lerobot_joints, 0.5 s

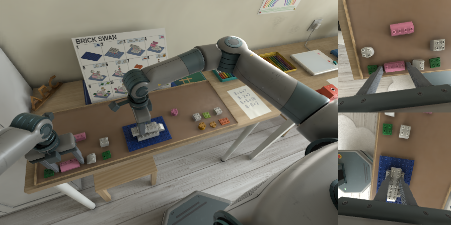R joints 91 -1 -96 89 -90 85 8, 542 127 65, 0 0 -100, 99 -15 0, 30. L joints 107 66 -123 109 91 -71 35, 540 424 31, 0 0 -100, -12 -99 0, 78. Torso joints 578. Camera 167 268 713, 49 -36 -80, -50 -86 8
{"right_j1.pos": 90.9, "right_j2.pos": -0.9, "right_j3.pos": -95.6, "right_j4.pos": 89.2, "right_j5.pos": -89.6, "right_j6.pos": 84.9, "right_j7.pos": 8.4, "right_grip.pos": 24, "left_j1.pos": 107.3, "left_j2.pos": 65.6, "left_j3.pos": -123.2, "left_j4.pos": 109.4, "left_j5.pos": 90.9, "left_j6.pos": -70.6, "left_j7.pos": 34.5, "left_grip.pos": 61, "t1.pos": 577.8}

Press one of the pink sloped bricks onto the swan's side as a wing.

{"right_j1.pos": 89.4, "right_j2.pos": -1.0, "right_j3.pos": -96.8, "right_j4.pos": 88.6, "right_j5.pos": -91.1, "right_j6.pos": 83.6, "right_j7.pos": 8.1, "right_grip.pos": 15, "left_j1.pos": 107.0, "left_j2.pos": 65.4, "left_j3.pos": -123.2, "left_j4.pos": 109.0, "left_j5.pos": 90.8, "left_j6.pos": -70.4, "left_j7.pos": 34.4, "left_grip.pos": 40, "t1.pos": 577.4}
